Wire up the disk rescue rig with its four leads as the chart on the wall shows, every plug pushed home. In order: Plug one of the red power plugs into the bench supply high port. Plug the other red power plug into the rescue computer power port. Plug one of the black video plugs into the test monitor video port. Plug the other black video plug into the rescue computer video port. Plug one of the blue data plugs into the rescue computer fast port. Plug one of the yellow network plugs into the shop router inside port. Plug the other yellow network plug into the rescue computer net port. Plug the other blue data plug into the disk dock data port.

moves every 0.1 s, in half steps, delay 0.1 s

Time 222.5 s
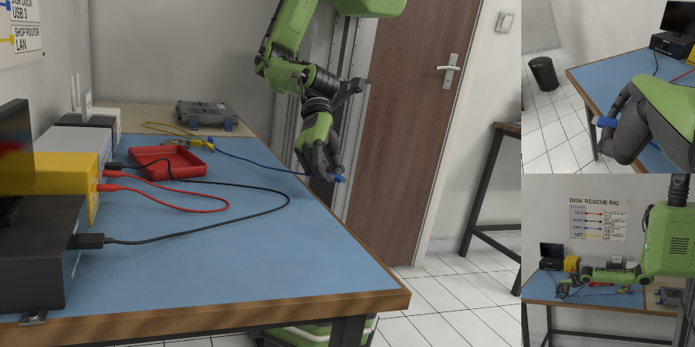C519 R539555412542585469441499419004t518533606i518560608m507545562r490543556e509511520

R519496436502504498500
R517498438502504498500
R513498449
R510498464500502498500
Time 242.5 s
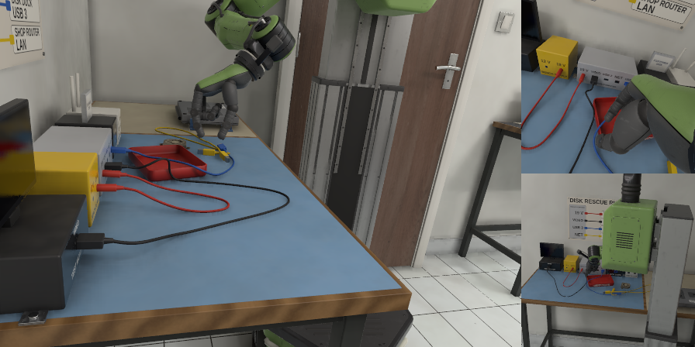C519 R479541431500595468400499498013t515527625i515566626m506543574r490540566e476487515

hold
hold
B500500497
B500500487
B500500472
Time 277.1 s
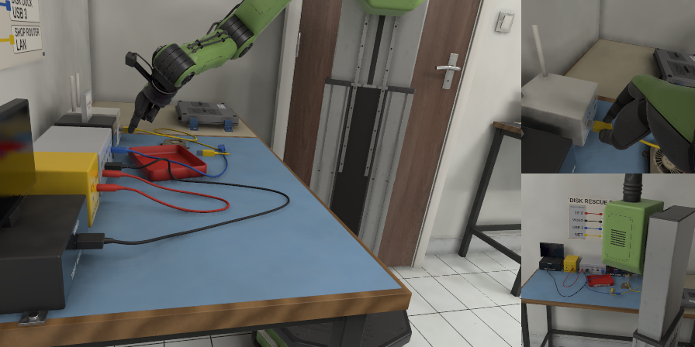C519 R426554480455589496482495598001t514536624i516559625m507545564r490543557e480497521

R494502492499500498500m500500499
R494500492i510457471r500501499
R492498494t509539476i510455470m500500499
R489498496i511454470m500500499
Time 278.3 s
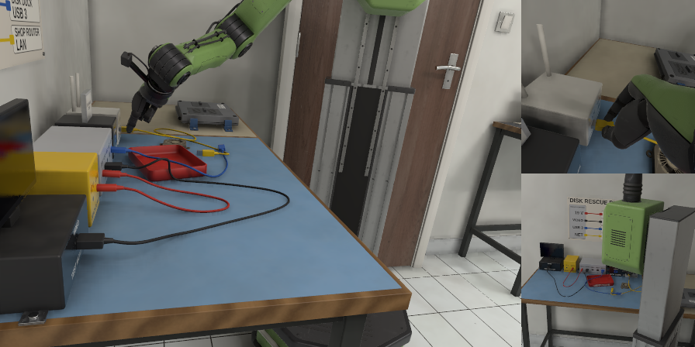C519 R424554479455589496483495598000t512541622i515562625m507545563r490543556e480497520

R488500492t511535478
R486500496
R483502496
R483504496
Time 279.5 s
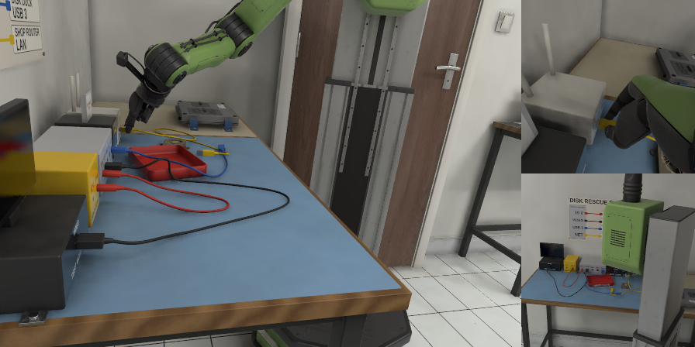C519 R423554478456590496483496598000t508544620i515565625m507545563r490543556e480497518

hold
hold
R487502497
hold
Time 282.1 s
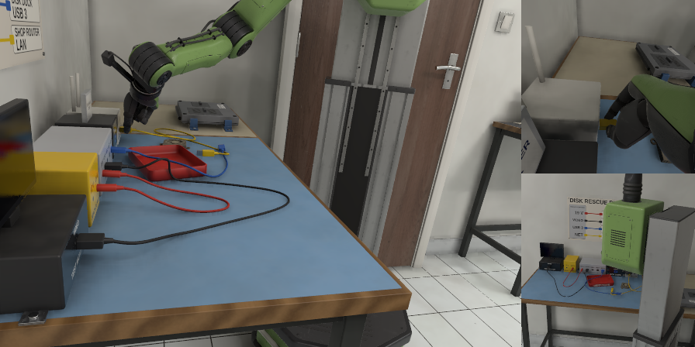C519 R422554477456589506504495600000t507545620i515565625m507545563r490543556e480496508

R488502492497508500500
R491502492500506500500
R491502495498504501500
R490506498498500501500t516530481i511450469
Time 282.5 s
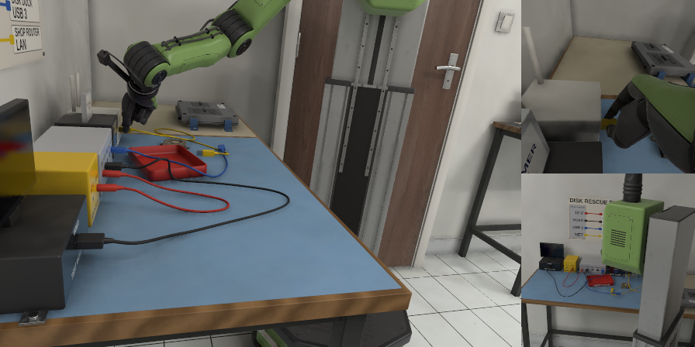C519 R421554477456589508509496599000t507547619i515566626m507545563r490543556e480495505

R490504498497492500500
R490502498499484498500
R489504499497480500500
R489504499497480500500
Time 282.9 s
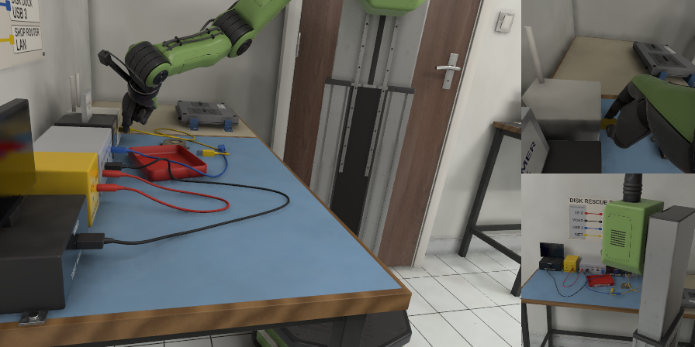C519 R421554477456590506506496600000t508546619i515566625m507545563r490543556e480496507

R489504499498486501500
hold
hold
R495502504t512524487i509459481
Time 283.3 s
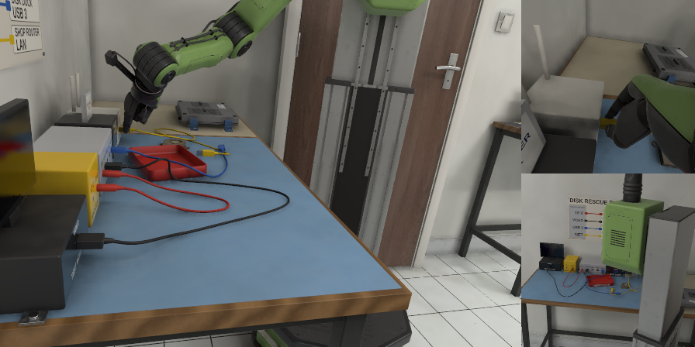C519 R422554477456590502497496600000t509546620i515566625m507545563r490543556e480496511

R500500510501498502500t504509497i502485496
R500500510t499500500i500501500
Rt500500499i500504500
Rt500500499i500505500
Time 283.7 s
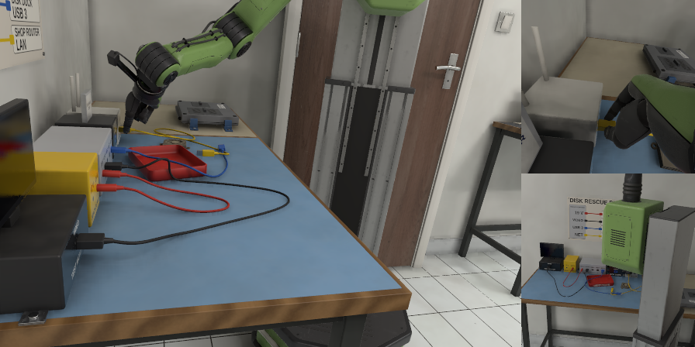C519 R422554478455589502496495600000t508542621i515565626m507545563r490543556e480496512

Rt501500499i500504500
Ri500501500
Rt501502499i500497500
R501498502t502494500i500498500m500499502r500499502
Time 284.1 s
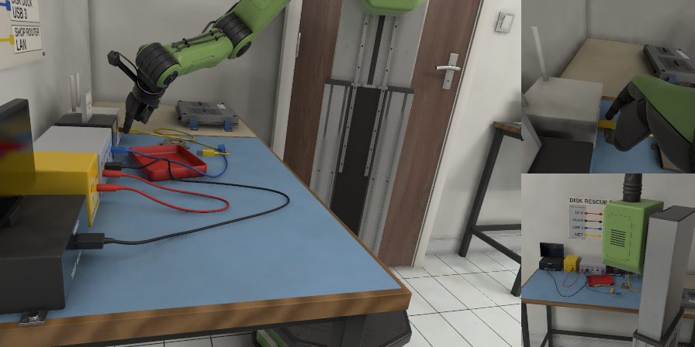C519 R422554478455589502496495600003t508540621i515570626m507545563r490543556e480496513

R504490502501500502500t505488502m500499506r500498506
R508480504503500503500t507485503m500498507r500497507
R511476504501498504500t505491503m500500507r500498506
R514474504499494506500r500499504
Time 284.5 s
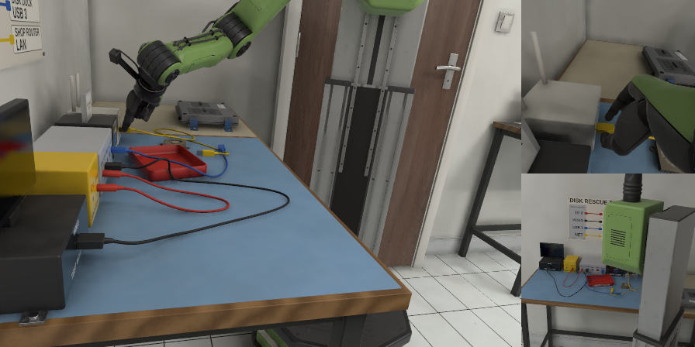C519 R423552479454589503496494600011t512529622i515568626m507543568r490541561e479496514

R517472504496490511500m499501503r500500503
R522470505492484512500m499500502
R541472503485472513500m500500502
R563474498480464511500m500500502
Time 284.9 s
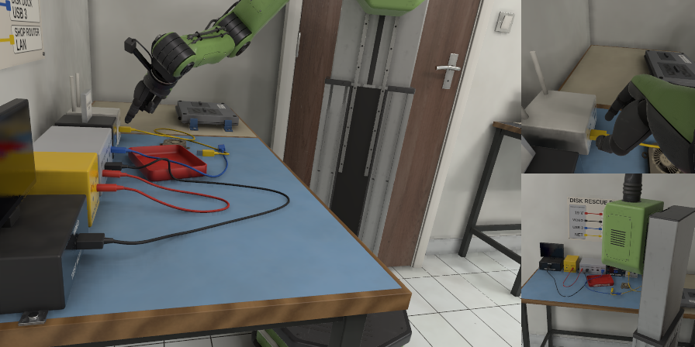C519 R426546479448585497489497599015t515526624i515568626m506543572r490540565e479496522

R588490500482464500500
R602506504487468487500
R608514512490472482500
R609512519494476479500
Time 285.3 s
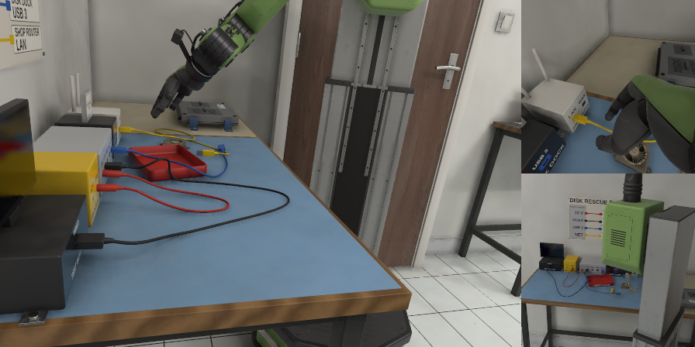C519 R446544479453584472462510592015t515526624i515568626m506543574r490540566e483495542

R609512529495482478500
R607512536497486477500
R605514540498490476500
R601514541498494476500
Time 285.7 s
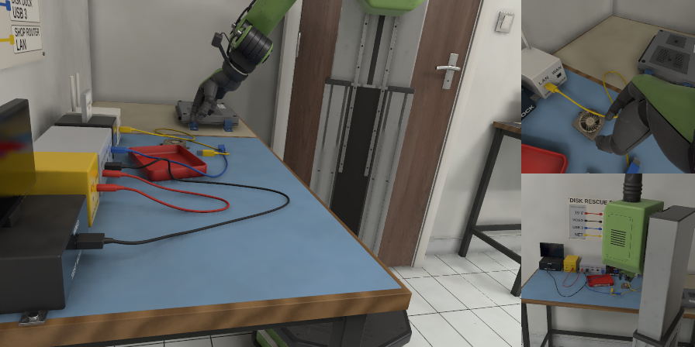C519 R466546484468588464454519587015t515526624i515568626m506543574r490540566e490496551

R583512535499496480500
R560506526500498484500
R533504515
hold
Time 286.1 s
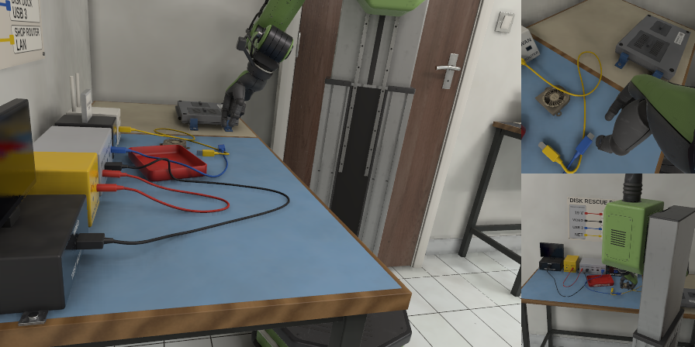C519 R484548492482591462454527585015t515526624i515568626m506543574r490540566e500496560

hold
hold
R502500499
hold
R502500499
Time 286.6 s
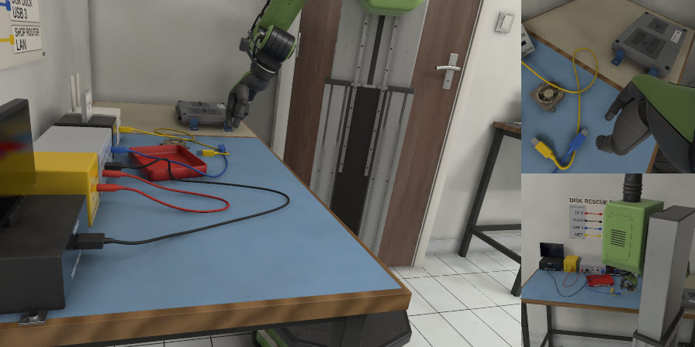C519 R486548492484591462454527585015t515526624i515568626m506543574r490540566e501497561

R502500499500500500500
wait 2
B500500503
B500500510
B500500521
B500500532
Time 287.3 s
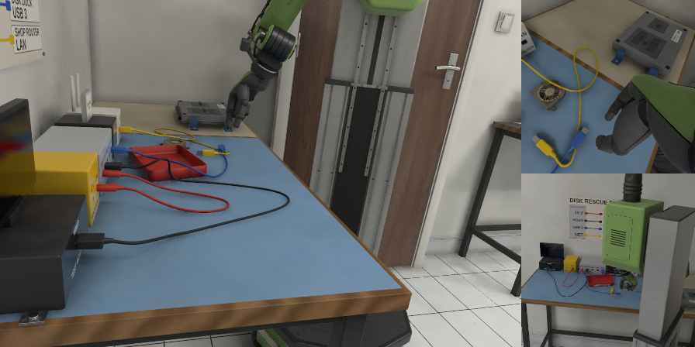C519 R486548491484591462454527584015t515526624i515568626m506543574r490540566e501497560

R500500497 B500500543
R500500497500498500500 B500500552
B500500560
B500500567
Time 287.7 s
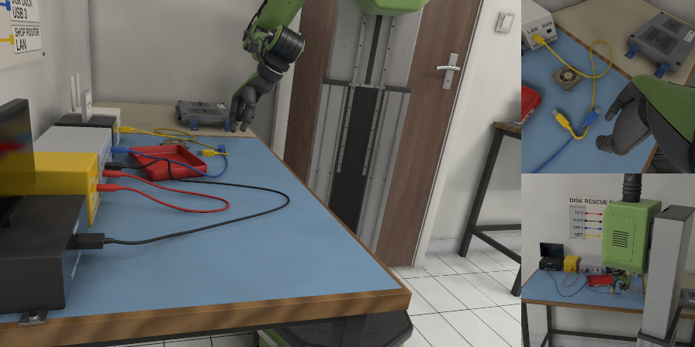C519 R491548480489591460444527578015t515526624i515568626m506543574r490540566e498497550

B500500573
B500500577
R502500499 B500500580
B500500582
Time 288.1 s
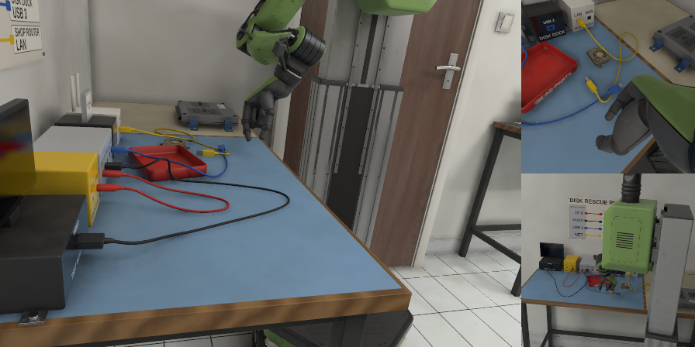C519 R505548461499591459426527562015t515526624i515568626m506543574r490540566e494497528

B500500581
B500500579
B500500576
B500500571
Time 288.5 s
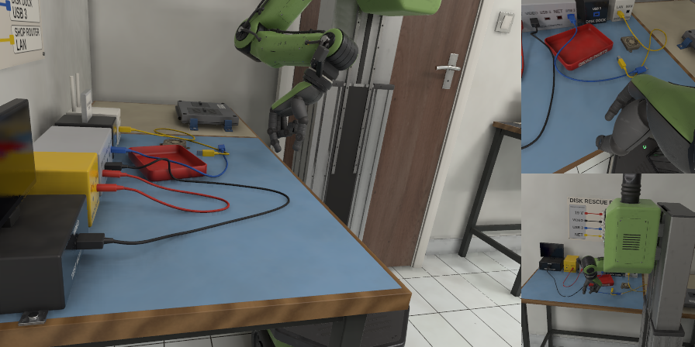C519 R520548446508591460415527546015t515526624i515568626m506543574r490540566e496497513

B500500564
B500500557
B500500549
B500500539
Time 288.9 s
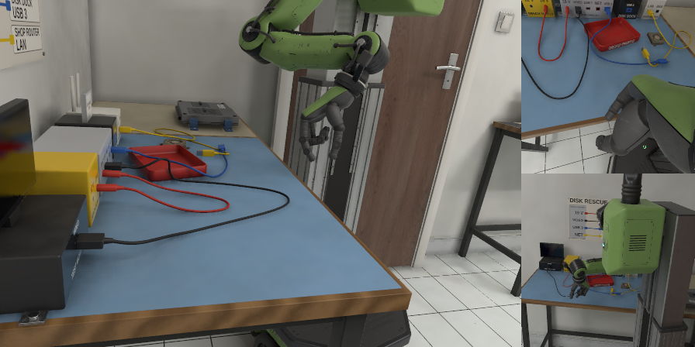C519 R537548436515591462408527528015t515526624i515568626m506543574r490540566e500497497

B500500528
R498500502 B500500517
B501500507
B506500501
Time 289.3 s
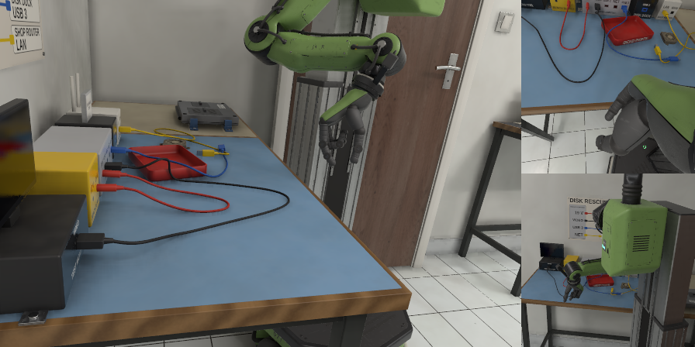C519 R545548433519591463406527520015t515526624i515568626m506543574r490540566e503497490

B514500499
R502500498 B524500500
B534500500
B543500500
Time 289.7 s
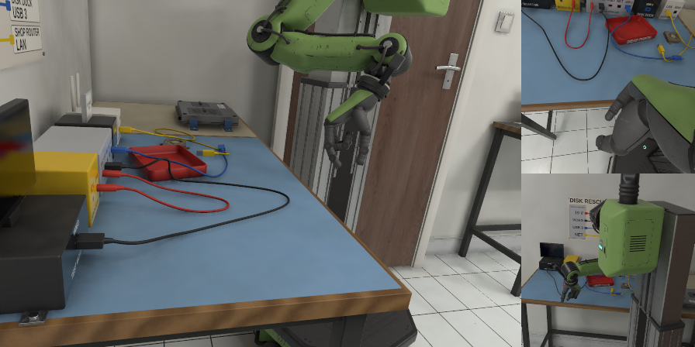C519 R548548429519591463406527519015t515526624i515568626m506543574r490540566e506497485

B551500500
B557500500
B562500501
B567500501
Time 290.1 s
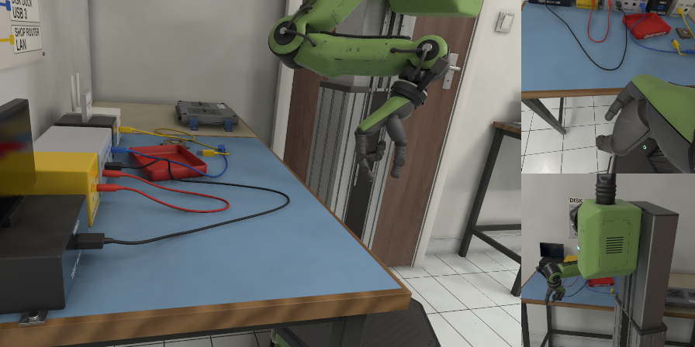C519 R561548413519591463406527519015t515526624i515568626m506543574r490540566e519497469

B570500501
B571500500
B570500500
R500500500500502500500 B568500500
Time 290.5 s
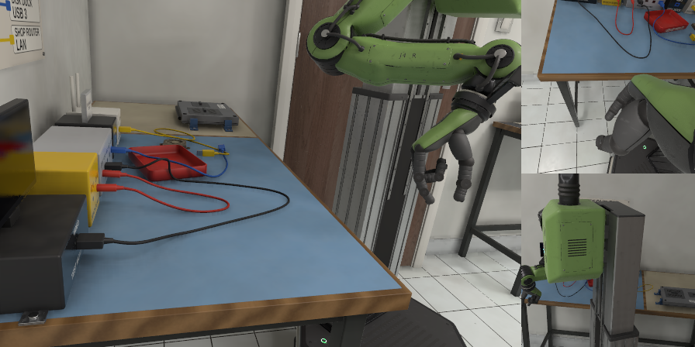C519 R580548390519591463406527519015t515526624i515568626m506543574r490540566e537497446

B565500501
B561500501
B555500501
B548500500
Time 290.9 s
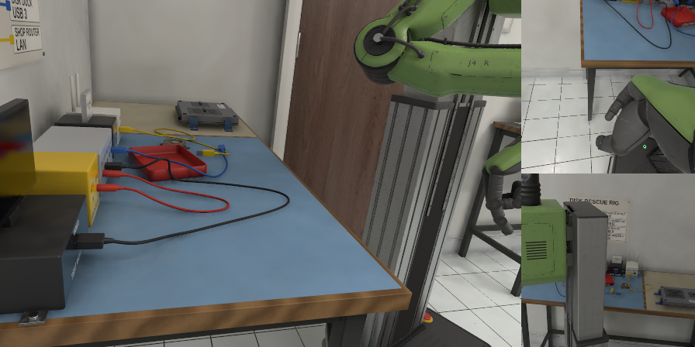C519 R599548366518591463406527520015t515526624i515568626m506543574r490540566e559497420

B540500500
B531500500
B521500500
B511500500
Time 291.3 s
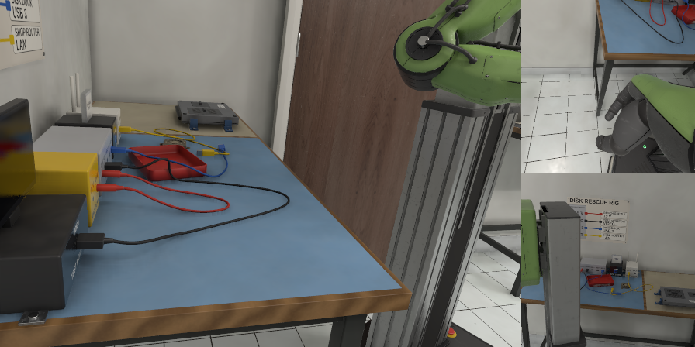C519 R609548354518591463406527520015t515526624i515568626m506543574r490540566e567497411

B503500498
B500500493
B500500485
B500500476
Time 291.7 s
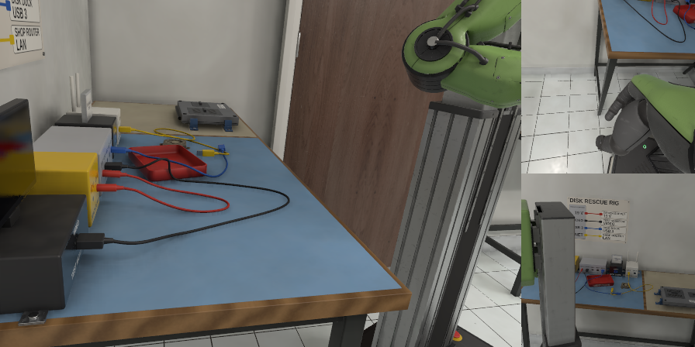C519 R610548353518591463406527521015t515526624i515568626m506543574r490540566e568497409

R500500500 B500500468
B500500460
B500500453
B500500447
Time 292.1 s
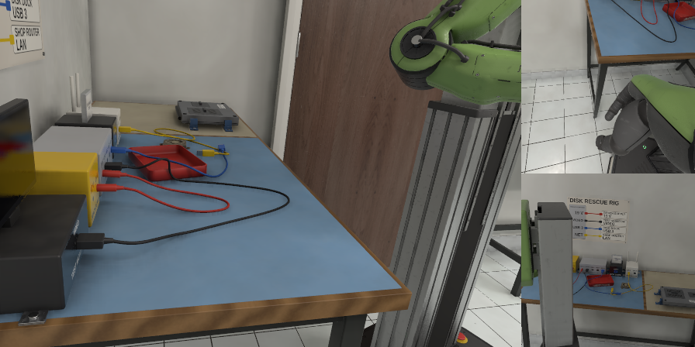C519 R602548356515591462408527529015t515526624i515568626m506543574r490540566e565497416

B500500441
R500500500 B500500435
B500500429
B500500425
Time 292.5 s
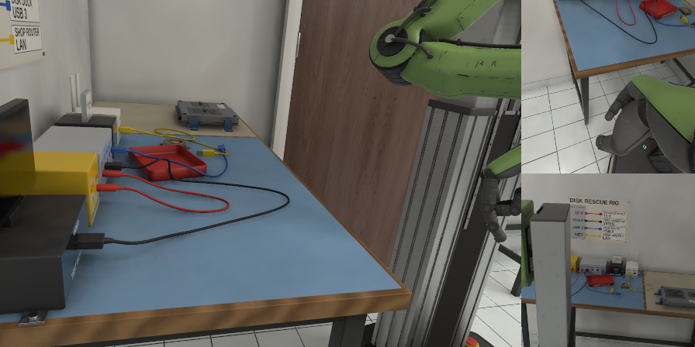C519 R587548365508591460414527544015t515526624i515568626m506543574r490540566e561497430

B500500422
B500500419
B500500417
B500500415
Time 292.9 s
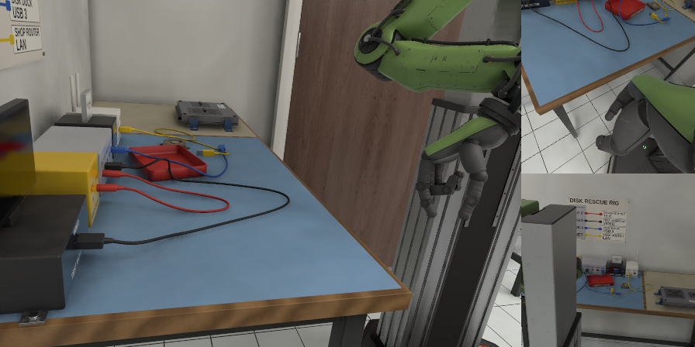C519 R570548380499591459427527562015t515526624i515568626m506543574r490540566e559497450

B500500415
B500500414
B500500416
B500500417
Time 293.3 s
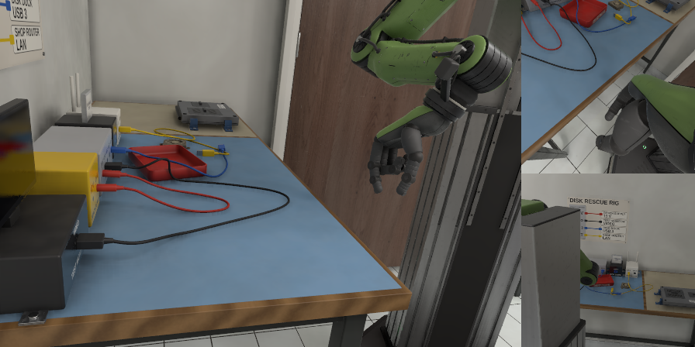C519 R556548401489591460444527579015t515526624i515568626m506543574r490540566e563497471

B500500420
B500500423
B500500428
B500500432
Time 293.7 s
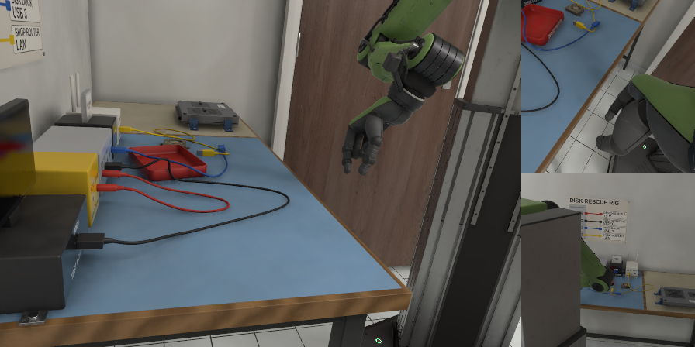C519 R547548425479591465467527590015t515526624i515568626m506543574r490540566e573497493

B500500437
B500500443
B500500450
B500500457
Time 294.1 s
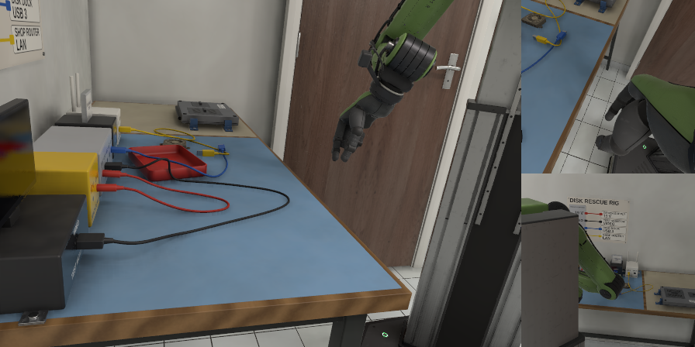C519 R545548441473591469482527595015t515526624i515568626m506543574r490540566e580497502

B500500465
B500500472
B500500480
B500500488
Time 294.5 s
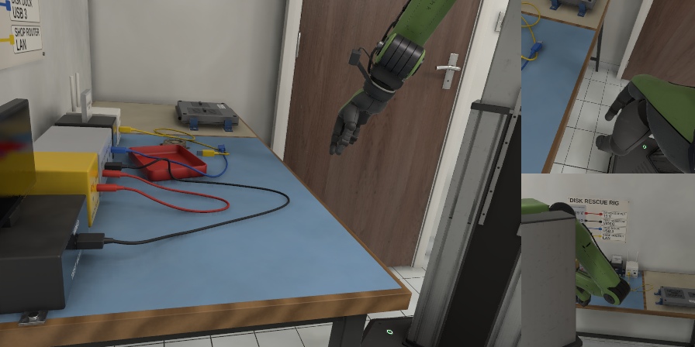C519 R545548452470591472493527596015t515526624i515568626m506543574r490540566e587497509

R499500497
hold
hold
hold
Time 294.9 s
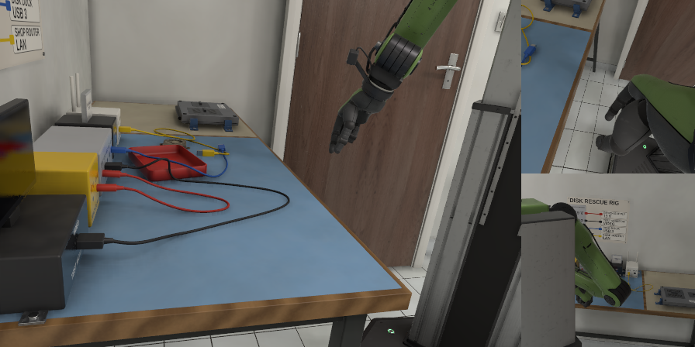C519 R545548454469591472495527596015t515526624i515568626m506543574r490540566e588497510

R474500508505498504500
R444500515510496511500
R414500521515494516500
R398500527515492519500
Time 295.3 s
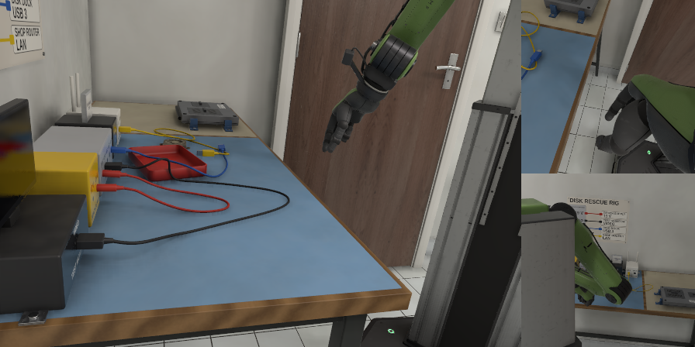C519 R540548456466591475492524597015t515526624i515568626m506543574r490540566e584496510

R392498530515494519500
R393498533515496519500
R392498535514496518500
R391500537512496517500
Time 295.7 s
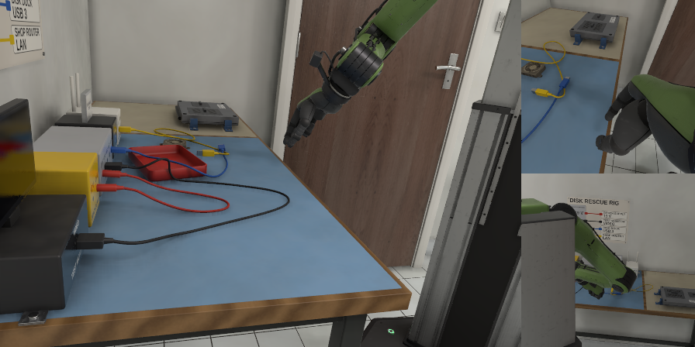C519 R514548463454588485485509598015t515526624i515568626m506543574r490540566e567489510

R391500537510498516500
R396498536508500515500
R414498532505500513500
R440498524502500510500
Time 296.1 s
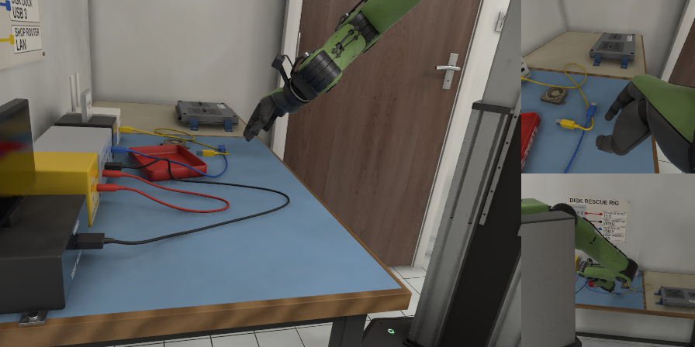C519 R494549470446584490483501599015t515526624i515568626m506543574r490540566e559485509

R469498514
hold
hold
hold
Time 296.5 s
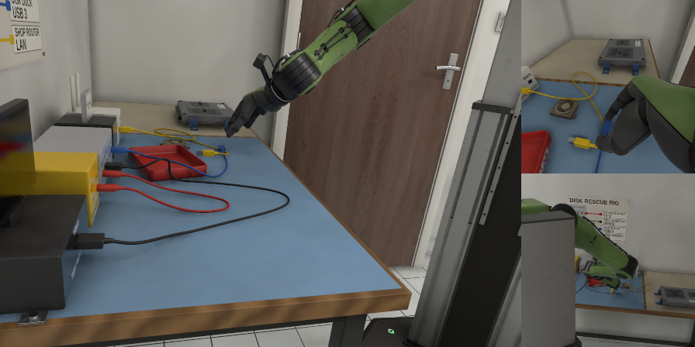C519 R485549474443581491483500599015t515526624i515568626m506543574r490540566e556483508

hold
hold
R500500500
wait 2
R479514497499498497500t500504500i500495500
R461528494497498496500i500494500
R450536494495498496500t500504500i500494500
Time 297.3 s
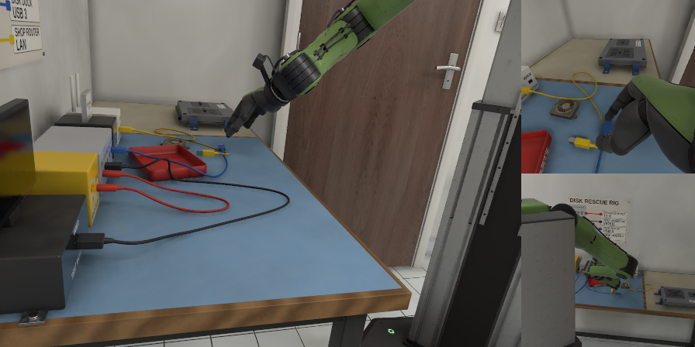C519 R484549473443582490483500599014t515526624i515568626m506543574r490540566e556484507

R452534493495498496500t500504500i500495500
R471528495497498496500
R492520498497498496500t500503500
R502516501t500501500i500496499
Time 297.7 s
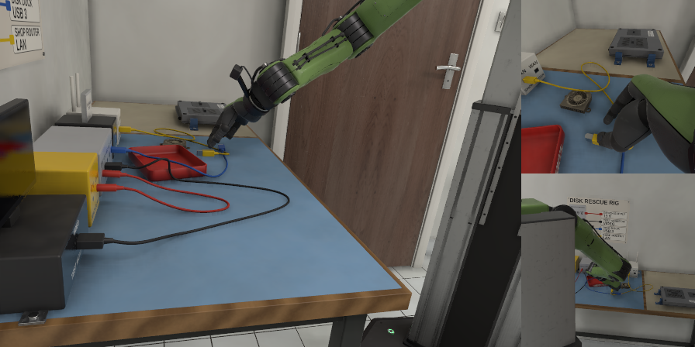C519 R475557472446583487482503598005t515531624i515561626m506543574r490540566e555489500

R502512501498500499500t500506498i501491497m500500498r500500499
Rt500501500i501497499m500500499r500500501
Rt500506498i501494498m500500499r500500499
Rt499510497i501492497m500500497r500500497
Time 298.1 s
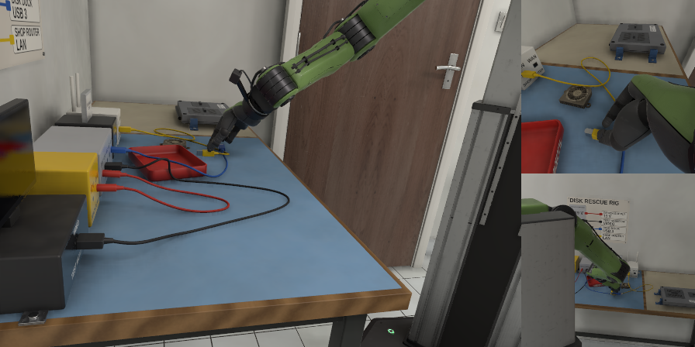C519 R475559471447583485481505598000t517534624i517554624m506544573r490540566e555490499

Rt500512496i502490496r500500497
Rr500500498
R499494506t499506499i500499500m500499500
R499486506504502502500t498499500i498507502m500500502r500500502
